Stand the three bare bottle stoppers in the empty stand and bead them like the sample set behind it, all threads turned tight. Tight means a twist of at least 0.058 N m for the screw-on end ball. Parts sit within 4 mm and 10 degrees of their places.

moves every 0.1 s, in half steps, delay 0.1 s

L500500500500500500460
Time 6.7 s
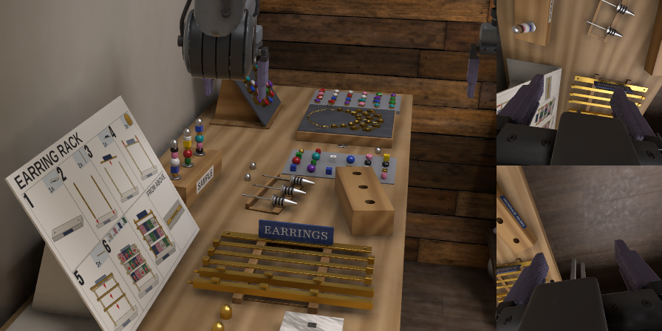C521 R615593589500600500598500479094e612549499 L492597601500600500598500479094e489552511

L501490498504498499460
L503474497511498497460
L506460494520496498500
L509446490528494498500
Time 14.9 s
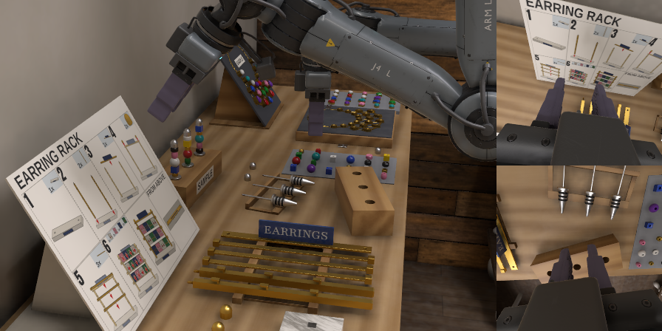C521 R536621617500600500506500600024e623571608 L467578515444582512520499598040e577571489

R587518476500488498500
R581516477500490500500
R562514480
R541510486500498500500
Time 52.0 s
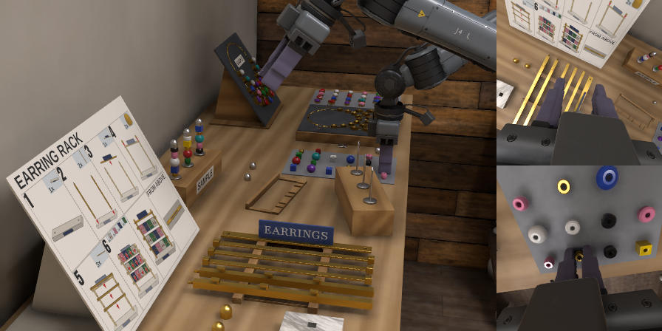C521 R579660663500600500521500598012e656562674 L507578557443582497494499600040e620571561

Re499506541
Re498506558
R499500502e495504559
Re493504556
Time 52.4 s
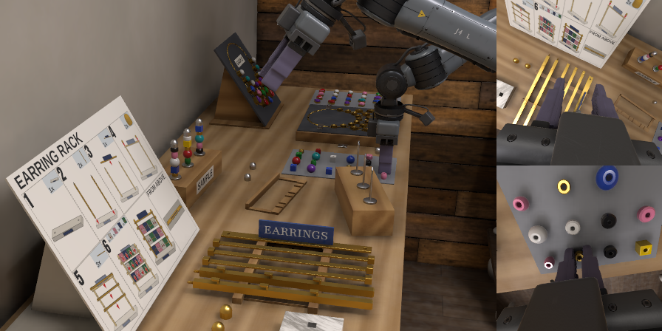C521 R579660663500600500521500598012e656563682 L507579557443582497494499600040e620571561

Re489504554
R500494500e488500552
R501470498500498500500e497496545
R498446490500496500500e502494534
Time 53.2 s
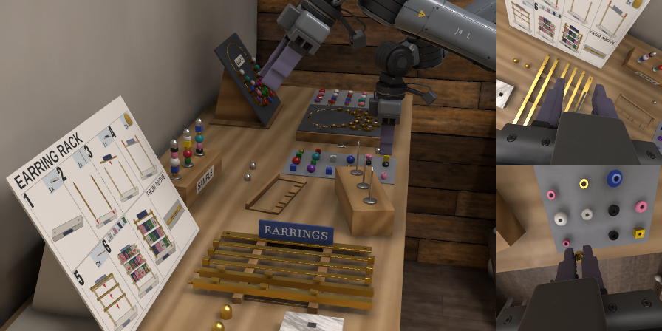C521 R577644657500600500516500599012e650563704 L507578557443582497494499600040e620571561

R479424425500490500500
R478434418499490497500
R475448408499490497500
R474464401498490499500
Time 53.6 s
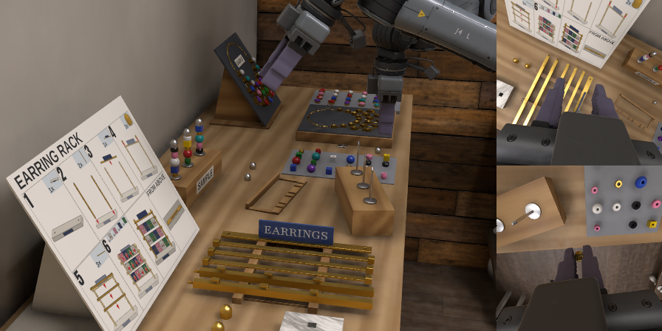C521 R573627641500600500509500600012e632568708 L507579557443582497494499600040e620571560

R472480400500490500500
R471492397500492500500
R470496395498492499500
R472498396498490499500
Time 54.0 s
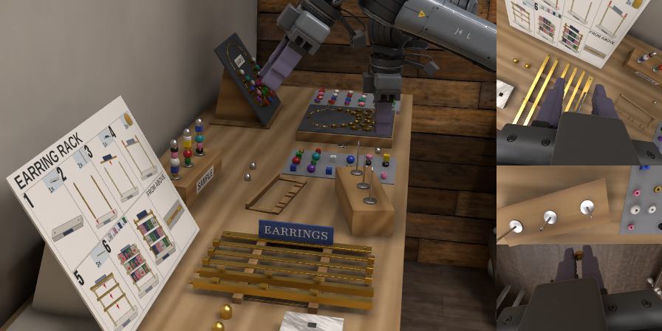C521 R567622619500600501502499600012e616572693 L507579557443582497494500600040e620571560

R473500398499492502500
R474502407499494502500
R480506432
R490510458
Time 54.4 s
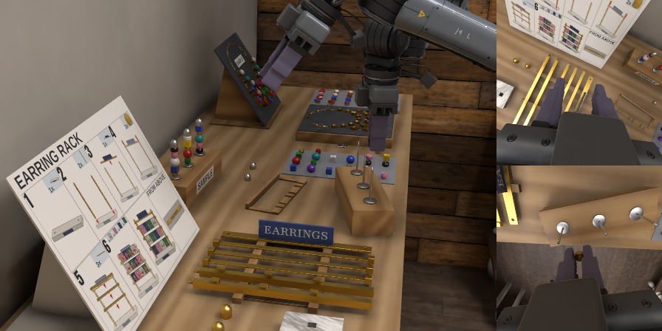C521 R561622596500600501496499600012e607571673 L507578557443582497494500600040e620571560

R495508482
hold
hold
hold
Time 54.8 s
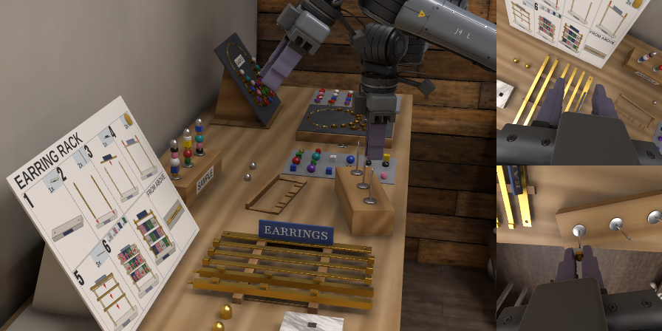C521 R559624590500600500495500600012e605570668 L507578557443582497494499600040e620571560

R502502501 L500502500
R500508500e502508501 L500508500e500508500
R500518500e500518500 L500518500e500518500
R500518500e500520500 L500518500e498520499
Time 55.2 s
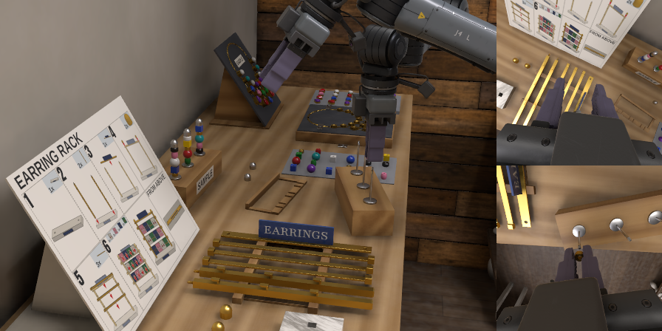C521 R559625591500600500495500600012e605570668 L507580557443582497494499600040e620572561

R500508500e500512500 L500508500e498512499
hold
hold
hold
hold
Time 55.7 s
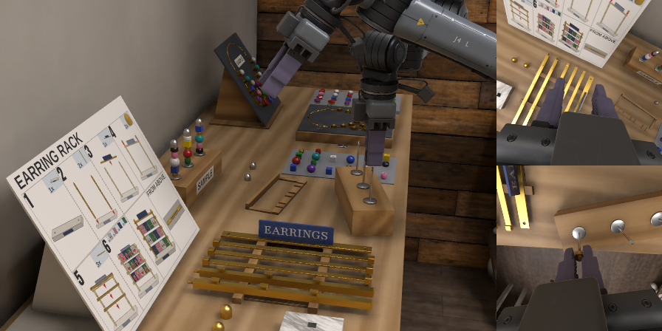C521 R559627591500600500495500600012e605573668 L507582557443582497494499600040e619575561

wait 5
R500504500
R500510500
R500518500
R500536500
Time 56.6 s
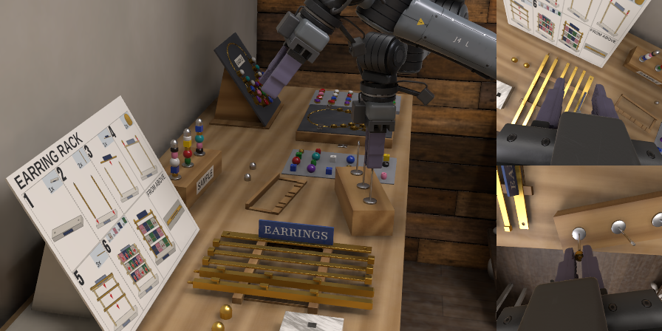C521 R559628591500600500495500600012e606573668 L507582557443582497494499600040e620575561

R502552501e504500502
R502556501e499500502
R499552502e496498498
R500544500e495498496
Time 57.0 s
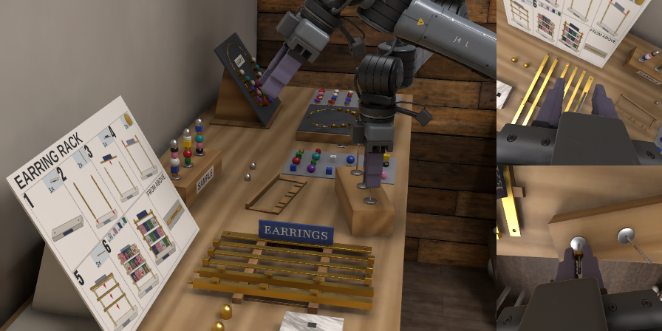C521 R559639591500600500495500600012e606573668 L507582557443582497494499600040e620575561

R500534500500500500510e494498499
R500518500500500500509
hold
R500500500
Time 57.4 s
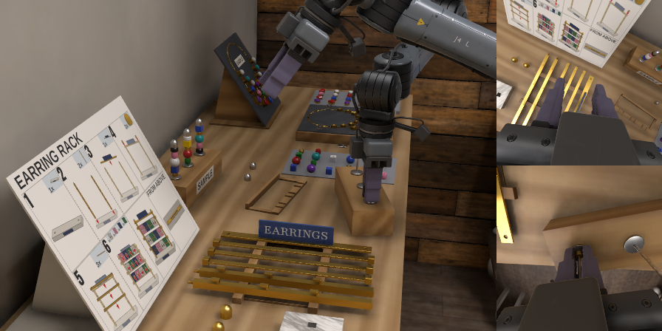C521 R559645591500600500495500600012e604573667 L507582557443582497494499600040e620574561

hold
hold
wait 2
R500474500
R500444500500502500500
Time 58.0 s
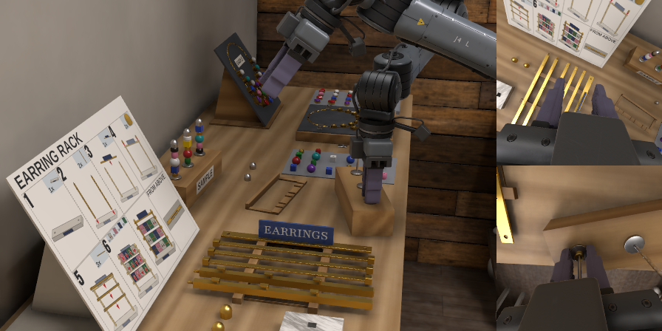C521 R559645591500600500495500600021e605573667 L507582557443582497494499600040e620574561

R499420502500506500500
R498408510500508500503
R493426541500508500500
R486458575500508500500
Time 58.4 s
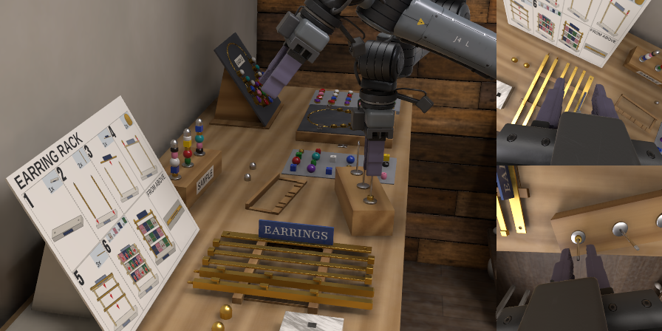C521 R559629592500600500499500600021e607573669 L507582557443582497494499600040e620574561

R483482597501510498500
R482496604501510498500
R481500606502508501500
R479502605502508501500
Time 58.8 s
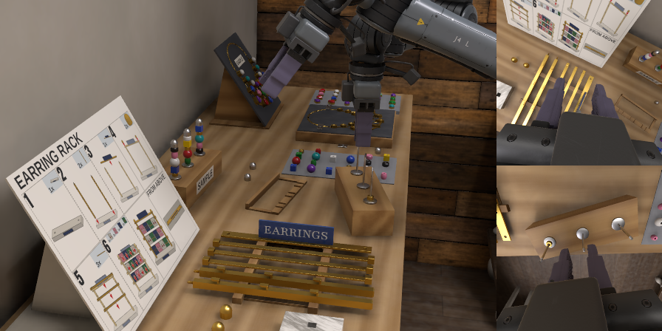C521 R555623611500600499506501600024e614575680 L507582557443582497494499600040e620575561

R479504605500508500500
R480508603500508500500
R482522599502508501500
R482540593502508501500
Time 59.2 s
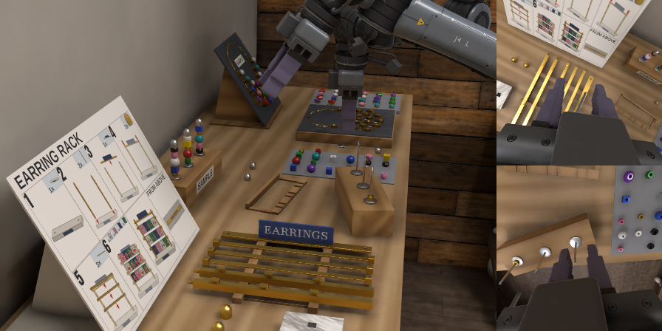C521 R551624635500600499512501599024e624575689 L507582557443582497494499600040e620575561

R486562581502508501500
R488576567500508500500
R488584556500506500500
R490584546502504501500
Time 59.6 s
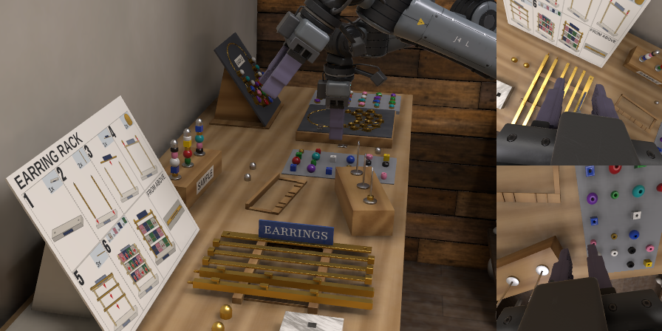C521 R548637653500600499518501598024e630574691 L507582557443582497494499600040e620574561

R495568531502504501500
R497546516
R498524504
hold
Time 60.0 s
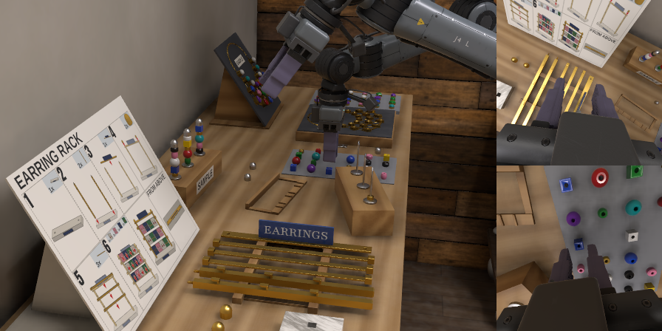C521 R546652660500600500521500598024e628575691 L507582557443582497494499600040e620574561

hold
hold
R500514500
R500530500
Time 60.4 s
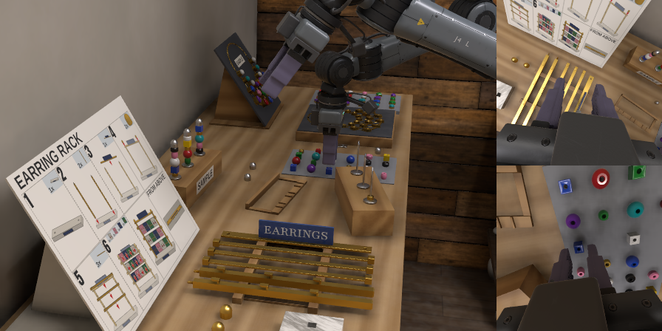C521 R546653660500600500521500598024e628575691 L507582557443582497494499600040e620574561

R500532500
R500526500e490500507
R500514500
hold
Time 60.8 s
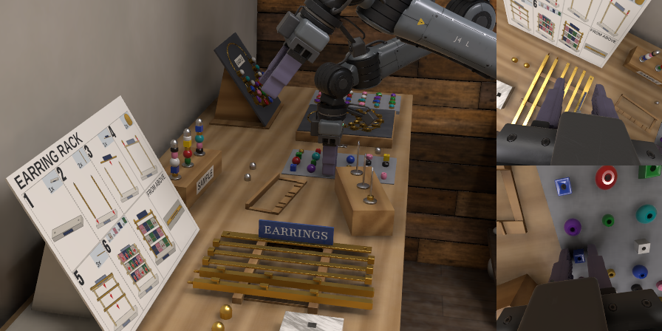C521 R546659660500600500521500598024e626575691 L507582557443582497494499600040e620574561

hold
R500500500500500500485
hold
R500500500
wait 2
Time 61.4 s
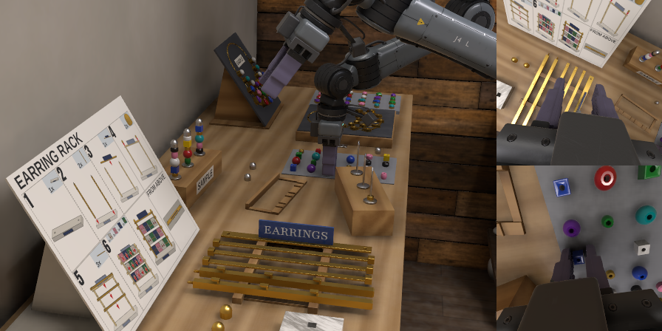C521 R546660660500600500521500598014e626575692 L507582557443582497494499600040e620574561

hold
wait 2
R501474498500498500500
R500446496500496500500
R503424484500494500500
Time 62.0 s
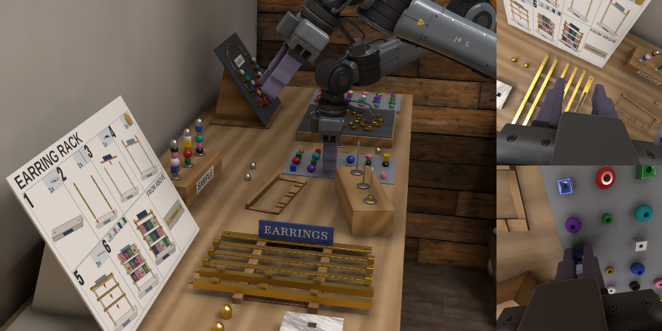C521 R546655660500600500520500598013e627575692 L507582557443582497494499600040e620574561

R506410468500492500500
R510406454500490500500
R508408447500490500500
R510418434499492497500
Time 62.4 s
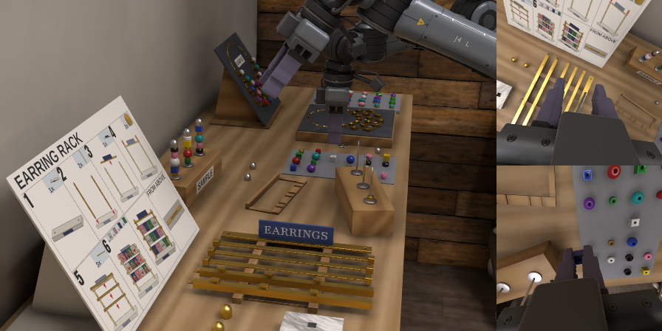C521 R548633651499600500512500599013e629574691 L507582557443582497494499600040e620574561

R514432421499492497500
R517452409500490500500
R517472403500490500500
R518488396500490500500
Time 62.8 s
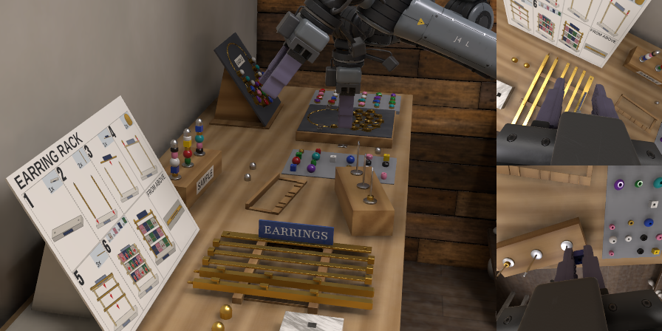C521 R551622634500600500507500600013e624575689 L507582557443582497494499600040e620574561

R520496393498490499500
R521500395498490499500
R521500395498492499500
R518500396500492500500
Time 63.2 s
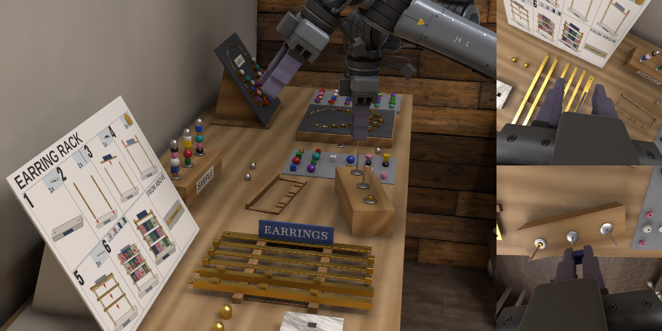C521 R555622611500600500499500600013e615575681 L507582557443582497494500600040e620574560

R517500404500494500500
R514506430
R511512457498498499500
R504508482
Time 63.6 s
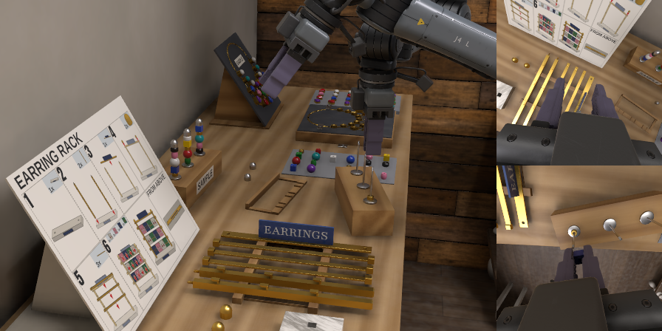C521 R559623592500600501496499600013e607573669 L507582557443582497494500600040e620574560

R501502494 L500500500
hold
hold
R499514502
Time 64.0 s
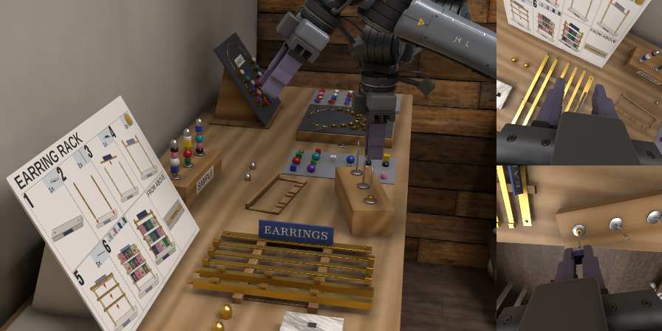C521 R559623591500600500495500600013e607573668 L507582557443582497494499600040e620574561

R501526503
R502524501
R500522500
R498534499
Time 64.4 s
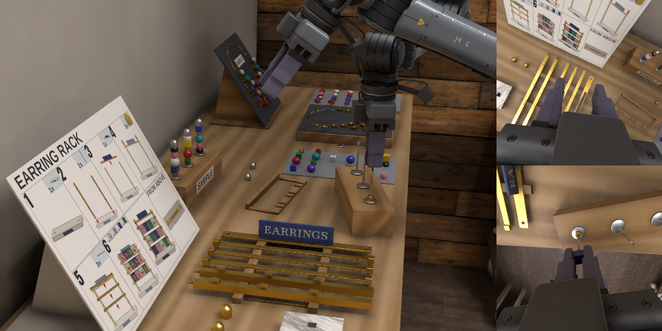C521 R559628591500600500495500600013e607573668 L507582557443582497494499600040e620574561

R500546500
R500548500
R500544500
R500538500
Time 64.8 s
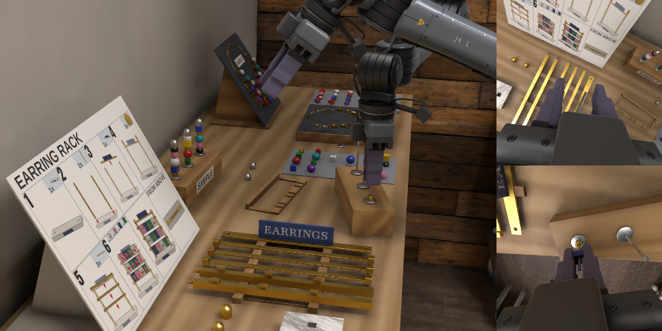C521 R559638591500600500495500600013e606573668 L507582557443582497494499600040e620574561

R500530500499500502510
R500516500
R500504500500500500500
hold
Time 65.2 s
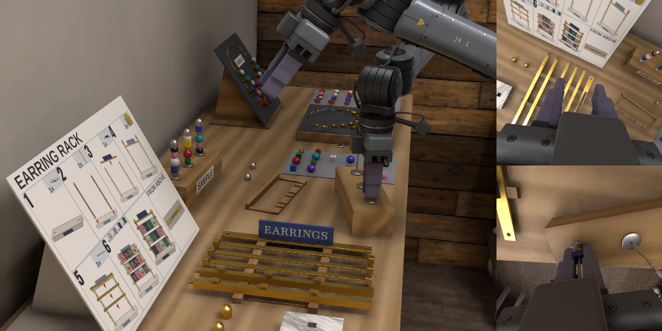C521 R559643591500600500495500600019e605573667 L507582557443582497494499600040e620574561

hold
hold
R500476500500502500500
R500448500500504500500
R500426504500506500500
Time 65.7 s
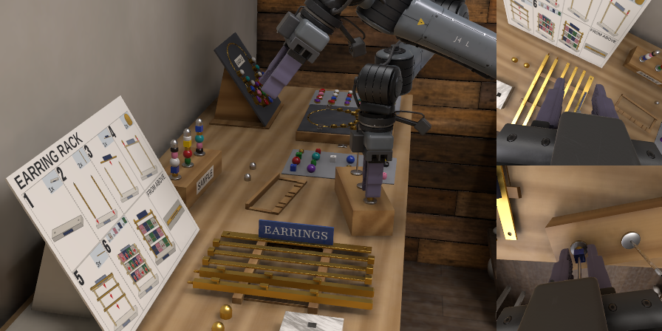C521 R559641591500600500496500600023e606573668 L507582557443582497494499600040e620574561

R501416512500508500507
R506436544501508498500
R509464578501508498500
R512488600502508501500
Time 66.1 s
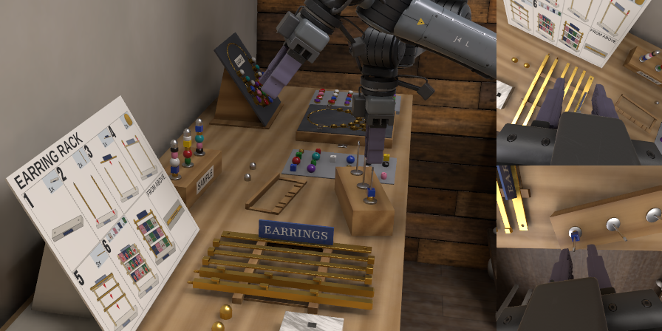C521 R560625595500600499501501600023e609574672 L506582557443582497494500600040e620574561

R511498602502508501500e552508569
R512500600500508500500e558502561
R512502600501508498500
R511504602501508498500
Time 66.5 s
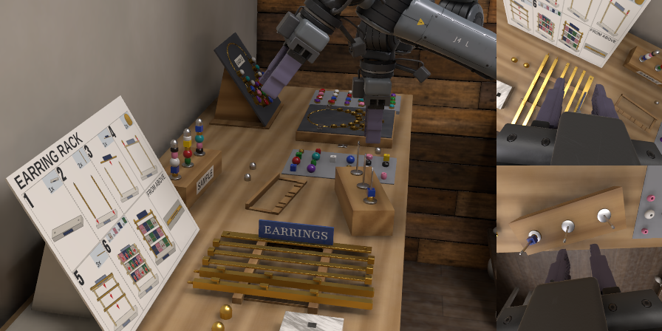C521 R562623617500600499507501600030e620576687 L507582557443582497494499600040e620575561

R511506602500508500500
R512520595502508501500
R511540588502508501500
R508564571500508500500
